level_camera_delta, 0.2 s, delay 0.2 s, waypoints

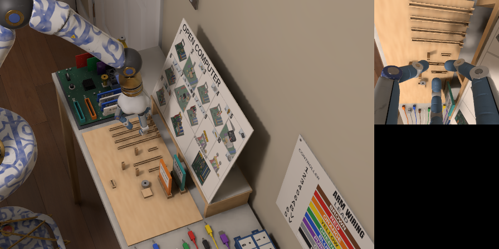R -52 1397 1091, 11 99 -4, 99 -11 -1, 31, tips 0 -23 147, 21 12 146, -20 11 146. Base. Camera 1516, 5 78 62, 100 -6 0

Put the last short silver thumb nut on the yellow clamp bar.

R520510400492450499499t500500499i500500500m500500500 B500500500
